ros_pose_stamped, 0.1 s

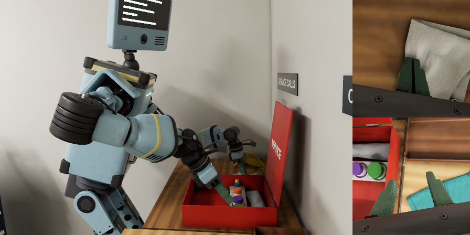R 402 -397 918, 58 8 -81, 10 -99 -2, 49. L 572 129 777, 24 -10 -97, -36 -93 1, 2. Base. Camera 285 -1179 1285, -2 99 -16, 100 1 -6
right_pose: {position: {x: 0.4018, y: -0.3973, z: 0.9184}, orientation: {x: -0.951, y: -0.044, z: -0.304, w: 0.026}}
right_gripper: {position: 0.0494}
left_pose: {position: {x: 0.5722, y: 0.1290, z: 0.7773}, orientation: {x: 0.975, y: -0.179, z: 0.128, w: 0.030}}
left_gripper: {position: 0.0018}
base: {forward: 0.0000, left: 0.0000, turn_left: 0.000}

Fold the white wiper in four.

right_pose: {position: {x: 0.4023, y: -0.3973, z: 0.9186}, orientation: {x: -0.951, y: -0.044, z: -0.304, w: 0.025}}
left_pose: {position: {x: 0.5716, y: 0.1286, z: 0.7744}, orientation: {x: 0.975, y: -0.179, z: 0.128, w: 0.031}}
left_gripper: {position: 0.0000}
base: {forward: 0.0000, left: -0.0001, turn_left: 0.000}
